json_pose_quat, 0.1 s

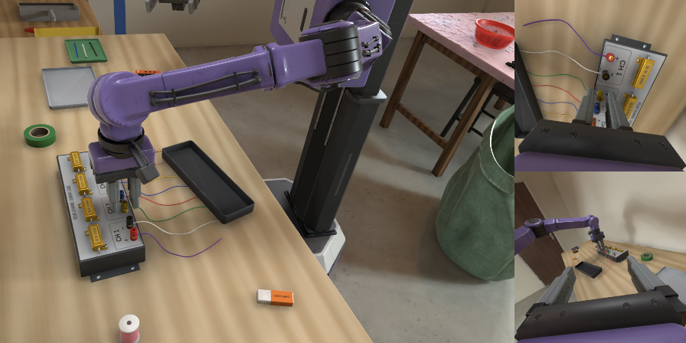R 445 -47 225, 32 94 -7, 93 -33 -15, 94. L 588 464 65, 0 0 -100, 98 20 0, 24. Camera 605 1040 630, -32 -71 -63, -95 28 16
{"right": {"position": [0.445, -0.047, 0.225], "rotation": [0.437, -0.625, -0.381, -0.524], "gripper": 0.094}, "left": {"position": [0.588, 0.464, 0.065], "rotation": [0.000, 0.633, 0.774, 0.001], "gripper": 0.024}}

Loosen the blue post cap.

{"left": {"position": [0.592, 0.439, 0.079], "rotation": [0.000, 0.695, 0.719, 0.001]}}
